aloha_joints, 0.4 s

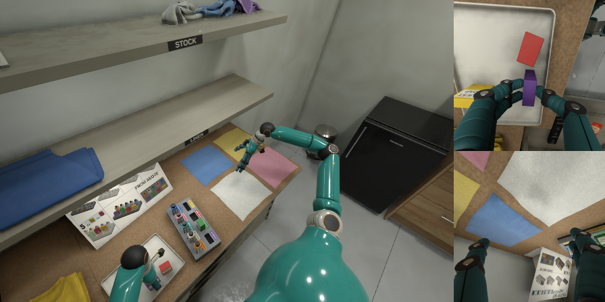R joints 141 91 -92 95 -61 67 71, 600 -253 158, 33 41 -85, -79 62 0, 126, tips 0 -75 146, 12 74 147, -12 74 147. L joints 124 108 -79 120 -72 92 -130, 424 363 64, -1 0 -100, -99 -15 1, 16, tips 0 16 145, 12 -16 146, -12 -17 146. Torso joints 294. Base. Camera 114 325 949, 50 -51 -70, -68 -74 5
[2.158, 1.879, -1.381, 2.099, -1.263, 1.603, -2.274, 0.12, 0.000, 0.016, 0.145, 0.012, -0.016, 0.146, -0.012, -0.017, 0.146, 2.461, 1.580, -1.611, 1.657, -1.059, 1.172, 1.240, 1.00, 0.000, -0.075, 0.146, 0.012, 0.074, 0.147, -0.012, 0.074, 0.147, 0.294, 0.000, 0.000, 0.000]

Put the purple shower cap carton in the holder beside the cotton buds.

[2.177, 1.875, -1.354, 2.082, -1.240, 1.646, -2.274, 0.01, 0.000, 0.008, 0.142, 0.012, -0.010, 0.144, -0.012, -0.012, 0.144, 2.461, 1.580, -1.611, 1.657, -1.059, 1.172, 1.240, 1.00, 0.000, -0.075, 0.146, 0.012, 0.074, 0.147, -0.012, 0.074, 0.147, 0.294, 0.000, 0.000, 0.000]
